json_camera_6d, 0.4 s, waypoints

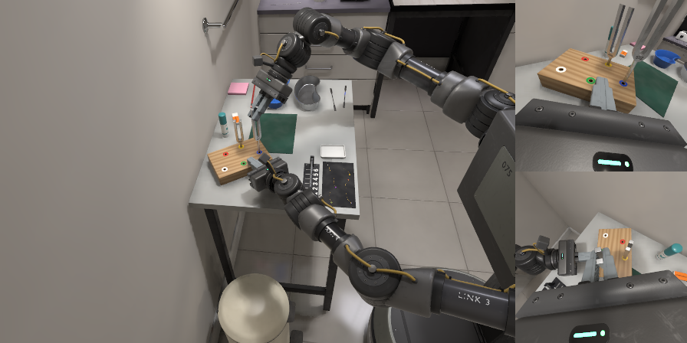R -10 -163 1007, -53 82 24, -60 -55 58, 9. L -18 -30 1075, -52 -40 76, 83 -45 33, 0. Camera 804, -8 -69 -72
{"right": {"position": [-0.010, -0.163, 1.007], "rotation": [-0.602, -0.162, -0.782, -0.600, -0.554, 0.576], "gripper": 0.009}, "left": {"position": [-0.018, -0.030, 1.075], "rotation": [-0.208, -0.801, -0.561, 0.831, -0.447, 0.331], "gripper": 0.000}}

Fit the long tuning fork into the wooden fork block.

{"right": {"position": [-0.010, -0.160, 1.009], "rotation": [-0.600, -0.166, -0.783, -0.600, -0.554, 0.577], "gripper": 0.000}, "left": {"position": [-0.018, -0.028, 1.077], "rotation": [-0.208, -0.807, -0.553, 0.831, -0.444, 0.335], "gripper": 0.000}}
